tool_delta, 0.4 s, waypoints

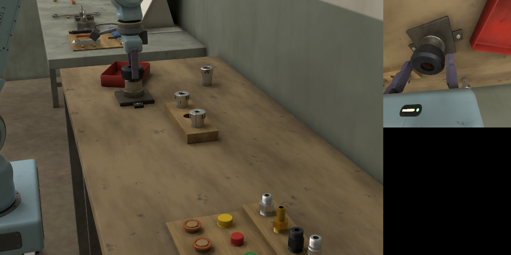R -161 407 1432, 0 100 -1, -21 1 98, 72. Camera 489, 0 38 93, 100 1 0

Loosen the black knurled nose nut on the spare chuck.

R472486500500501608500
